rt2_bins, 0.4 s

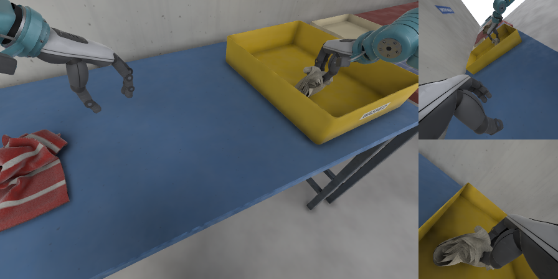R 723 -321 93, 23 2 -97, 97 11 23, 9, tips 13 28 125, 20 53 125, 4 51 127. L 527 196 162, 1 0 -100, -73 69 -1, 51, tips 15 -13 125, 21 -80 125, 4 -80 125. Base. Head 0 50. Camera 213 0 407, 64 0 -77, 0 -100 0

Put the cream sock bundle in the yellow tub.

0 94 124 94 128 137 128 255 128 128 128 128 128 128 128 128 128 128 128 128 128 128 128 117 128 128 128 128 128 128 128 128 128 128 128 128 128 128
